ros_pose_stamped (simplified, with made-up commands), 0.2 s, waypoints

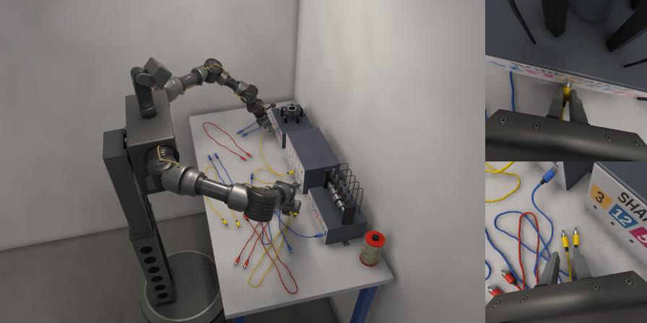R 573 -240 62, 25 38 -89, 84 -54 1, 26. L 681 372 52, 47 -1 -88, -3 -100 0, 13. Base. Camera 147 -1314 1413, 15 73 -67, 97 -24 -4
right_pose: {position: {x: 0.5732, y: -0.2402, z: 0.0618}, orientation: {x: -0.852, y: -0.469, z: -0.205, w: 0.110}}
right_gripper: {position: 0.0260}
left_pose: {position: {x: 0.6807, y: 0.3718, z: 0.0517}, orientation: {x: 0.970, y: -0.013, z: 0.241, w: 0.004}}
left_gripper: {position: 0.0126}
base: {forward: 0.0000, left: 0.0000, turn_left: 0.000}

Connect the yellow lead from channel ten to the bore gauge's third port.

right_pose: {position: {x: 0.5775, y: -0.2311, z: 0.0556}, orientation: {x: -0.853, y: -0.467, z: -0.206, w: 0.112}}
left_pose: {position: {x: 0.6789, y: 0.3714, z: 0.0515}, orientation: {x: 0.971, y: -0.015, z: 0.240, w: 0.005}}
left_gripper: {position: 0.0000}
base: {forward: -0.0002, left: 0.0000, turn_left: 0.000}
